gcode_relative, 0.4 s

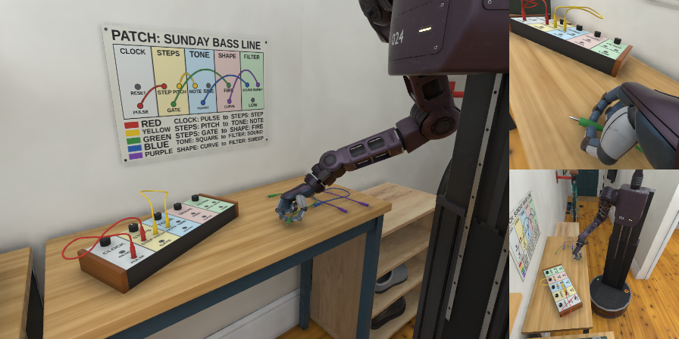R 224 -301 15, 22 42 -88, 88 -47 0, 0, tips 15 29 90, 17 46 92, 6 38 53, -8 35 47, -18 35 43. Base. Camera 365 401 378, -7 -96 -28, -100 8 -2

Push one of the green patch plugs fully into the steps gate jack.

G91 G1 X-0.6 Y0.0 Z35.9 A0.0 B0.0 C0.0 S0.0
M100 (ring) -1.0 0.8 0.3
